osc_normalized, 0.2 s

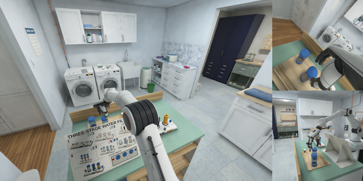R 777 273 1021, 0 1 -100, 87 50 1, 68, tips 21 22 177, 34 110 178, 9 111 178, -14 58 94, -31 56 84. Base. Camera 32 139 1644, 86 -18 -48, -20 -98 0

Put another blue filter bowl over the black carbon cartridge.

[0.003, -0.011, 0.000, 0.000, 0.000, 0.000, 0.01, 0.000, 0.000, 0.000, 0.000, 0.000, 0.000, 0.000, 0.000, 0.000, 0.000, 0.000, 0.000, 0.000, 0.000, 0.000, 0.000, 0.000, 0.000]
